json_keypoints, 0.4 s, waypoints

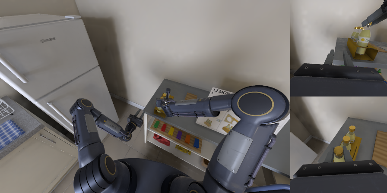R 565 -20 164, 81 17 -56, 20 -98 0, 28. L 499 125 59, 95 -30 0, -30 -95 1, 30. Camera 53 15 703, 69 13 -72, 18 -98 0
{"right": {"points": [467.7, -39.6, 230.9, 560.4, 3.8, 164.0, 569.9, -43.1, 163.8]}, "left": {"points": [385.2, 161.1, 58.5, 491.9, 100.8, 58.9, 507.1, 148.4, 58.2]}}

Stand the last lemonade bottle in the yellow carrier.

{"right": {"points": [467.3, -40.5, 213.7, 562.6, -10.5, 146.4, 566.6, -30.5, 146.3]}, "left": {"points": [384.8, 161.0, 58.7, 491.5, 100.7, 59.2, 506.7, 148.4, 58.5]}}
